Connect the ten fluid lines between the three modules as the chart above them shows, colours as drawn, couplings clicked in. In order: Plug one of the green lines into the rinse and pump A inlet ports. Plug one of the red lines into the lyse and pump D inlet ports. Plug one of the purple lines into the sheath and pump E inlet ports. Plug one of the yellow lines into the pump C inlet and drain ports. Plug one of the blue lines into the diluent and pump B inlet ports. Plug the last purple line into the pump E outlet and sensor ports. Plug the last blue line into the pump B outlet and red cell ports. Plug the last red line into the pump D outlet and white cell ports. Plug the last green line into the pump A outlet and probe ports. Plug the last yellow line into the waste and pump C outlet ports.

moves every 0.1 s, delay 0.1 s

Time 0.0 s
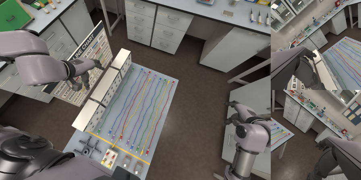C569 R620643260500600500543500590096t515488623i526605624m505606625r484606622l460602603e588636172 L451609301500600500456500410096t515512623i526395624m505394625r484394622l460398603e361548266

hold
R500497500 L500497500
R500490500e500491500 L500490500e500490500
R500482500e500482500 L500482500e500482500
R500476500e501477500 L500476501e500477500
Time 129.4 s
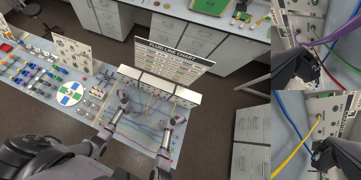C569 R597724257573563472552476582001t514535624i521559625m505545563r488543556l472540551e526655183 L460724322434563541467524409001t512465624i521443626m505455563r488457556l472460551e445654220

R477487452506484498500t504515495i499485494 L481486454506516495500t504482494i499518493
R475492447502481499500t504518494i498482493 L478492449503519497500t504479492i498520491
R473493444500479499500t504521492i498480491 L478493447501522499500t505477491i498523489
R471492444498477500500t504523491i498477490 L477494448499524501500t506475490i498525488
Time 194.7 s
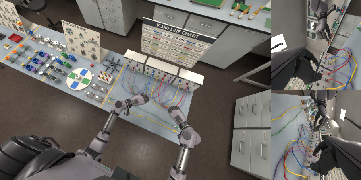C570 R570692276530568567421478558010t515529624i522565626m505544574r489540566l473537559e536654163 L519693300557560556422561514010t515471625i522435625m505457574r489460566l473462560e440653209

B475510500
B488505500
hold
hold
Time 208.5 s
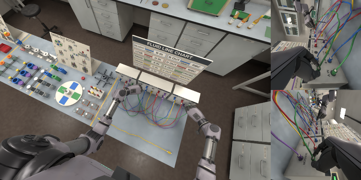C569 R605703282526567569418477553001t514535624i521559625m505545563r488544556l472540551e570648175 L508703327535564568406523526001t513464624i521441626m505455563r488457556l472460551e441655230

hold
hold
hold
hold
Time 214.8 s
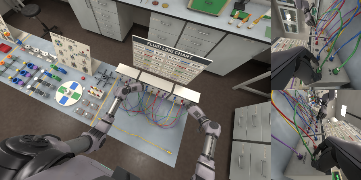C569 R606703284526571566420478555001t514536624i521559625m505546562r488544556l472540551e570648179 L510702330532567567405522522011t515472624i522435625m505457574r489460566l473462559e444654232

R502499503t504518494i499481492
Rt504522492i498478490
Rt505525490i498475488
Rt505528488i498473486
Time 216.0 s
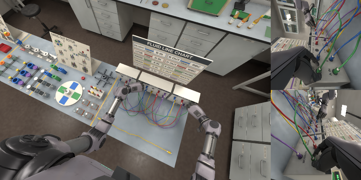C569 R607703285526571566420478556001t513536624i521557625m505546563r488544556l472540551e570647180 L510702330532567567405522522011t515472624i522435625m505457574r489460566l473462559e444654233

hold
R502498505
hold
hold
R502499507
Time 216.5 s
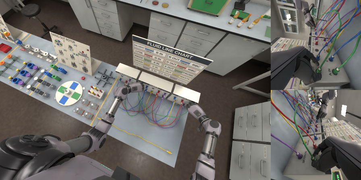C570 R607703285526571565420478556001t513536624i521557625m505546563r488544556l472540551e570647181 L510702330532567567405522522011t515472624i522435625m505457574r489460566l473462559e444654233

R501499508
R501498508
R502497509
R503497510
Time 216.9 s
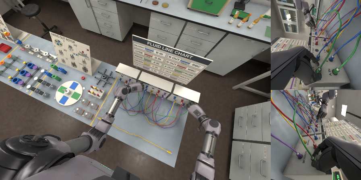C570 R607704286526571565420479556001t513536624i521557625m505546563r488544556l472540551e570647181 L510702330532567567405522522011t515472624i522435625m505457574r489460566l473462559e444654233

R503497512
R503496512
R503496511
R503496510t505530486i498473485
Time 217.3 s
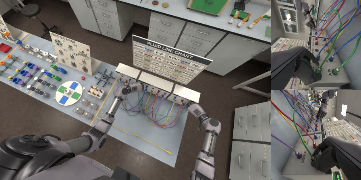C570 R607703287526571565420479556001t514535624i521557625m505546563r488544556l472540551e570647183 L510702330532567567405522522011t515472624i522435625m505457574r489460566l473462559e444654233

hold
hold
R503497507501500500500t502516495i499486494 L500499501
R502498505500500500500t501500500i500500501 L499498499
R501497502t500499500i500501500 L495492490
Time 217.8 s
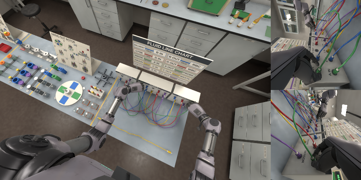C570 R607703287526572565420478556001t514535624i521557625m505546563r488544556l472540551e570647183 L510703330531567567405522522011t515472624i522435625m505457574r489460566l473462559e444654232

R499494498 L491484480
R495489486t500500499i500500499 L485482470
R491484475t500499500i500502500 L481484467
R488483466t501494500i501506500m500499504r500498504l500499503 L481488470
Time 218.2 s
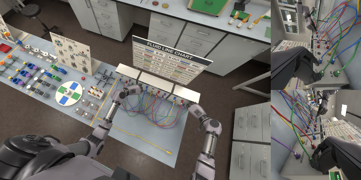C569 R607701285526571565420479556003t514534624i521558625m505546563r488544556l472540551e570648179 L506697322531567567405522522011t515472624i522435625m505457574r489460566l473462559e441655222

R488484462m500498507r500499505l501498505 L484491475
R489487464m500498507r500499505l501498507 L489494482
R491490471i500502501m500499507r500499505 L494497489
R494493480r500499505l500500504 L497498496
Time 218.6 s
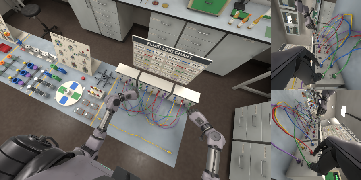C569 R602694270526572565420479556010t515528624i522564625m505544569r488542560l473538555e571645159 L499693311532567567405522522011t515472624i522435625m505457574r489460566l473462559e435654211

R496496487m500500503r500498504l500500502
Rr500499503
Rm500500501
hold
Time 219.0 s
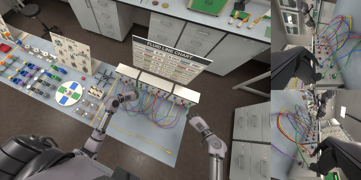C569 R600692264526571565420479556011t515528624i522565626m505543574r489540565l473538559e572642151 L498693310532567567405523522011t515472624i522435625m505457574r489460566l473462559e434654210

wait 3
R500501499
R500501497
R499501497
hold
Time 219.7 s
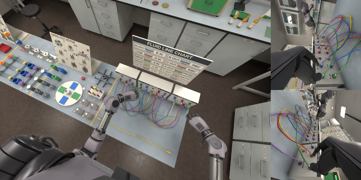C569 R600692264526571565420479556011t515528624i522565626m505543574r489540566l473538559e572642151 L498693310532567567405522522011t515472624i522435625m505457574r489460566l473462559e434654210

hold
hold
B499500500
B494501500
B483502501
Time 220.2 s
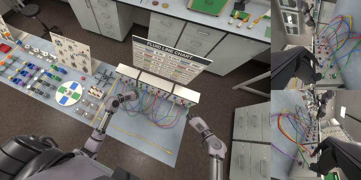C569 R599692264526571565420479556011t515528624i522565626m505543574r489540566l473538559e572642150 L498693310532567567405522522011t515472624i522435625m505457574r489460566l473462559e434654210

B469503501
B455505502
B446506502
B441507502
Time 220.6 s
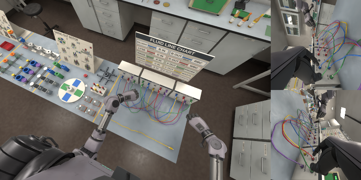C569 R600692264526571565420479556011t515528624i522565626m505543574r489540566l473538559e572642151 L498693310532567567405522522011t515472624i522435625m505457574r489460566l473462559e434654210

R501500500 B439507502
B441507502
B446506502
B454505502
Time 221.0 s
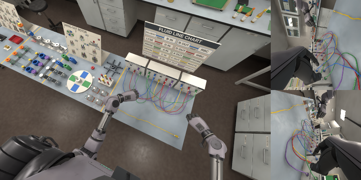C569 R599693263526572565420479556011t515528624i522565626m505543574r489540566l473538559e572642151 L498693310531567567405522522011t515472624i522435625m505457574r489460566l473462559e434654210

B466504502
B480502501
hold
hold
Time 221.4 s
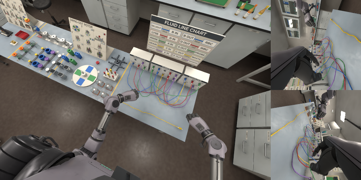C570 R599693263526571565420479556011t515528624i522565626m505543574r489540566l473538559e572642151 L498693310532567567405522522011t515472624i522435625m505457574r489460566l473462559e434653210

hold
hold
hold
hold
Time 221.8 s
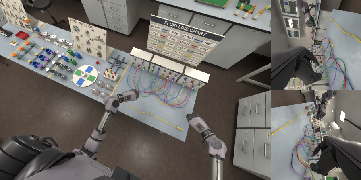C569 R599692263526571565420479556011t515528624i522565626m505543574r489540566l473538559e572642151 L498693310532567567405522522011t515472624i522435625m505457574r489460566l473462559e434654210

R496507494505507499500t500501501i500499500 L486507499504492496500
R493513488510515499500t501503500i500495499 L472514498508484493500t501495499i500504499m500500499
R489517483511519500500t500500501i500499500 L464518494508480492500t500499500i500501500m500500501
R492514487511521500500t500501500 L469516497508478492500t501497499i500503499m500499500
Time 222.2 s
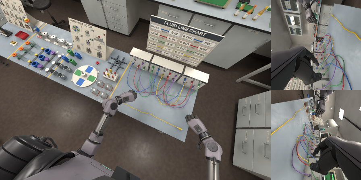C569 R598696260535566567428474564008t515529624i522562625m505543574r489540566l473538559e565642144 L490696310526561575404528510008t515470624i522437625m505457574r489460566l473462559e427652203

R493512489509521500500 L472514498506477493500t501493498i500506498m500500498r500500498l500500498
R493512489508521501500 L474513498504476494500t500501500i500499500m500499500r500500501l500500501
R494511491507521501500 L477512499502476495500t500497500i500502500m500500499r500500499l500500499
R494511492506523502500 L479512499501475496500t500495499i500505499m500500497r500500497l500500498
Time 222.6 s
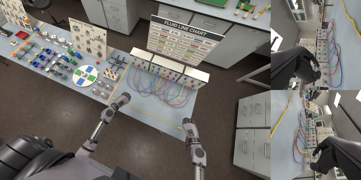C569 R596701255555558561450464579009t515529624i522564626m505543574r489540566l473538559e550645140 L478701310504553585409538481004t516467623i522440624m505456573r489460565l473462559e424649197

R493512493505524502500e461508505 L479513500499474497500t500492498i499508498r500500497
R493513493504526503500e454509512 L478515500498473498500t499505501i500495501m500500502r500500502l500500502
R495513493503527503500 L481514500497475499500l500500503
R494512494501526503500 L484511501497479500500
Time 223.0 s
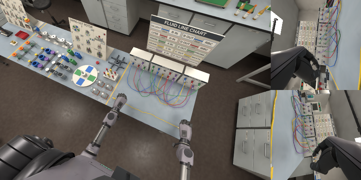C569 R594705252570556544478458588009t515530624i522564626m505543574r489540566l473538559e537648143 L469706310479555581422541452000t515462622i521444623m505456571r489460563l473462557e429649194

R495513495499526503500 L486512501496480500500t500504501i500497501m500500501r500500501
R496513496498525503500 L487513501496481501500
R495513496496525503500 L486513501495481502500
R496514496494525503500 L486513502494481502500
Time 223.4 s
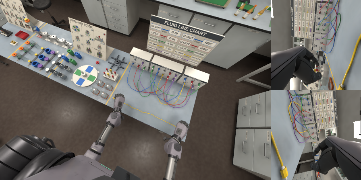C569 R592711248579560516514458589009t515530624i522564626m505543574r489540566l473538559e523650152 L461712310456559568440537429010t515471624i522436625m505456574r489460566l473462560e434650196

R496516496491524503500 L486514502493482503500
R497515497489523504500 L486514503492483504500
R497513498489519503500 L488512502493486503500
R498511499491514502500 L491509502494488503500
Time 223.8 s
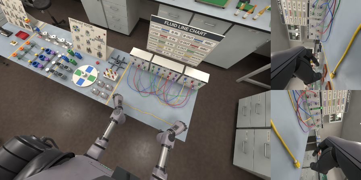C569 R591717245575563482546469583009t515530624i522564626m505543574r489540566l473538559e517652165 L454718310438562548459528413010t515471624i522436626m505456574r489460566l473462560e438652203

R499508499493509502500 L494506501495492502500
R500504499495506502500 L497504501497496501500
L498502500499498501500
hold
